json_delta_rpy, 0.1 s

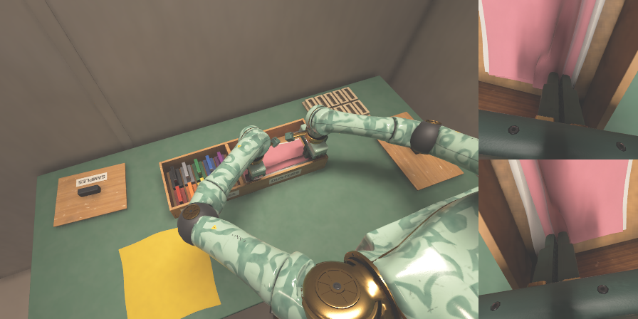R 513 -20 44, 10 -1 -100, 99 -1 10, 3. L 516 195 42, 9 0 -100, -100 2 -9, 2. Base. Camera 72 373 870, 52 -16 -84, -35 -93 -4

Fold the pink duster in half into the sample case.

{"right": {"position": {"x": -1.0, "y": 0.2, "z": 4.1}, "rotation": {"roll": -0.2, "pitch": 0.7, "yaw": 0.0}}, "left": {"position": {"x": -1.1, "y": 0.0, "z": 4.1}, "rotation": {"roll": 0.0, "pitch": 0.7, "yaw": 0.0}, "grip": 0.00}}
